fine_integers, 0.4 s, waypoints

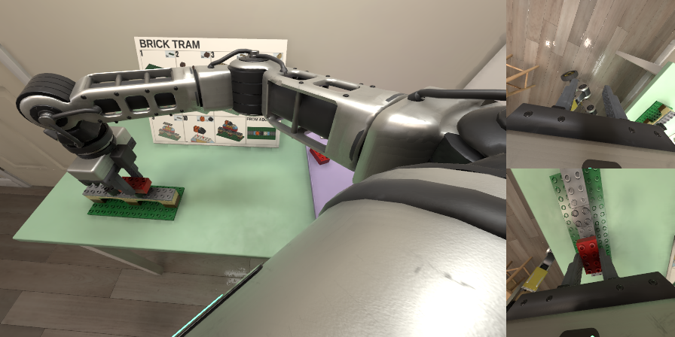R 454 32 95, 0 -1 -100, 75 -66 0, 30. L 279 400 171, 0 0 -100, 88 -48 0, 46. Base. Head -37 53. Camera 99 -45 459, 48 -37 -80, -60 -80 0
45389,3242,9468,28549,12983,-38,3029,27925,40004,17110,27029,15990,69,4629,0,0,0,-6495,9203

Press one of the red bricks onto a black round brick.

45392,3250,8614,28554,12987,-26,0,27925,40003,17108,27029,15989,69,4629,-17,-2,2,-6488,9203
